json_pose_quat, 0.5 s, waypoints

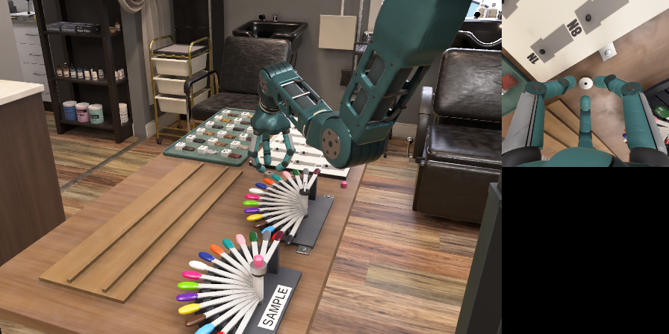R 348 -392 933, 0 0 -100, -33 94 0, 33, tips 0 -26 152, 21 12 153, -21 12 153. Base. Camera 208 641 1401, 16 -90 -42, -98 -18 0
{"arm": {"position": [0.348, -0.392, 0.933], "rotation": [0.002, 0.168, -0.986, 0.001], "gripper": 0.033, "thumb": [0.000, -0.026, 0.152], "index": [0.021, 0.012, 0.153], "middle": [-0.021, 0.012, 0.153]}, "base": [0.000, 0.000, 0.000]}

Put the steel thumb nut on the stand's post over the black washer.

{"arm": {"position": [0.348, -0.392, 0.918], "gripper": 0.034, "index": [0.022, 0.013, 0.153], "middle": [-0.022, 0.013, 0.153]}}
